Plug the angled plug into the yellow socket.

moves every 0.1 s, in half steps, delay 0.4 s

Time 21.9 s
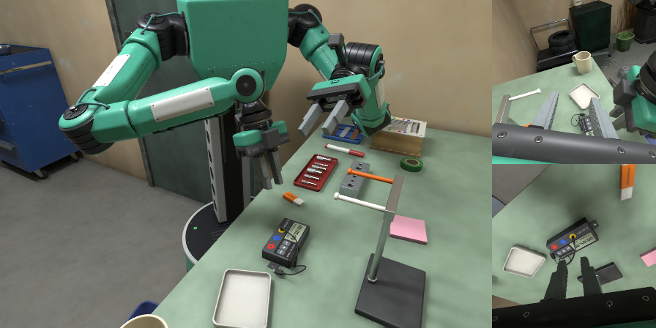C530 R513594387522592469582500558020e411564411 L531558379444542429437534570045e600593481

hold
hold
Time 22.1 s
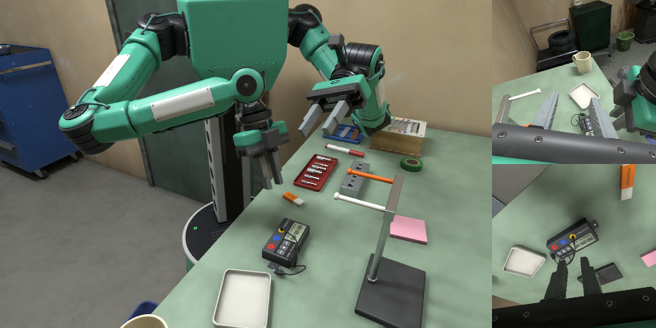C530 R513594387522592469582500558020e411564411 L531558379444542429437534570045e600593481

hold
hold
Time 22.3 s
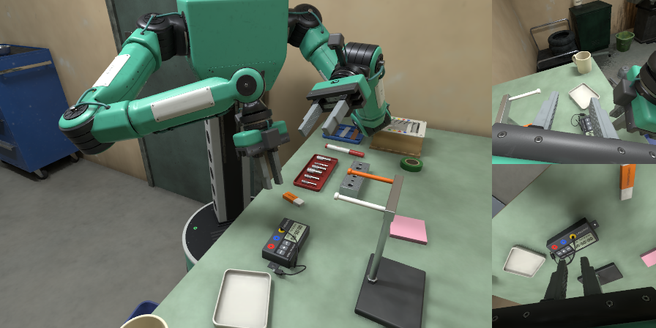C530 R513594387522592469582500557020e411564411 L531558379444542429437534570045e600593481

hold
hold
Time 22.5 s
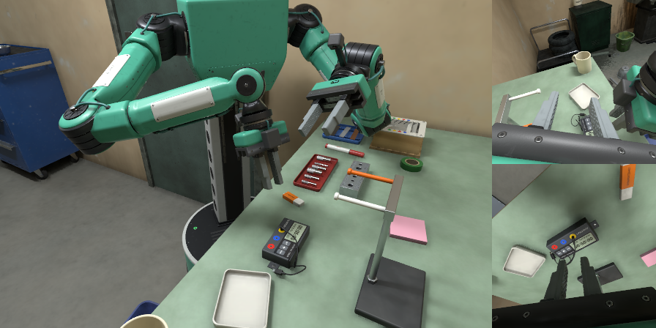C530 R513594387522592469582500557020e411564411 L531558379444542429437534570045e600593481

hold
hold
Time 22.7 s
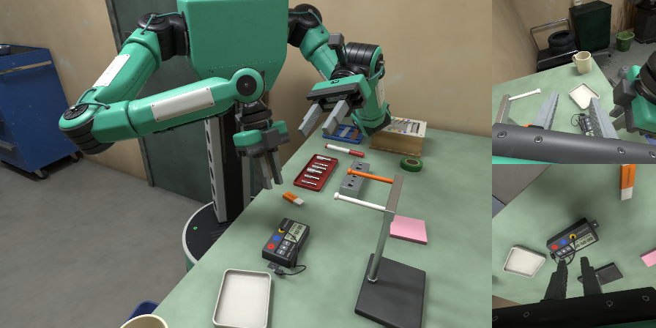C530 R513594387522592469582500557020e411564411 L531558379444542429437534570045e600593481

done
